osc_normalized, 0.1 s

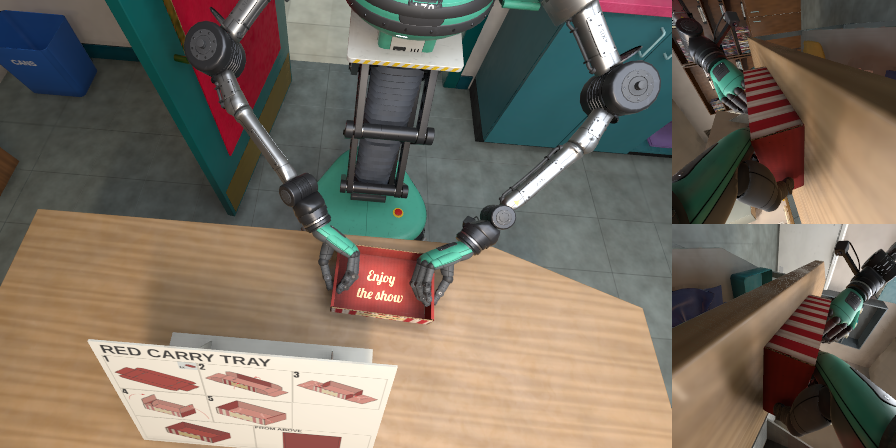R 590 -121 29, 87 -4 -50, 0 100 -9, 5, tips 13 34 123, 20 55 124, 4 54 125, -13 52 121, -28 53 109. L 600 82 27, 86 -5 -50, 6 100 0, 5, tips 13 -36 123, 21 -56 124, 4 -57 124, -12 -57 122, -28 -58 110. Base. Camera 777 -133 765, -41 0 -91, -8 100 4

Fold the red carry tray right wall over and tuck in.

[0.000, -0.002, 0.004, 0.000, 0.000, 0.000, 0.84, 0.000, -0.007, -0.002, 0.000, 0.000, 0.000, 0.000, 0.000, 0.000, 0.000, 0.000, 0.000, 0.000, 0.009, 0.000, 0.000, 0.001, 0.005, 0.001, -0.006, 0.000, 0.83, -0.002, 0.006, -0.002, 0.001, -0.006, 0.000, 0.000, -0.006, 0.000, 0.000, 0.000, 0.000, 0.000, -0.009, 0.000, 0.000, 0.000, 0.000]
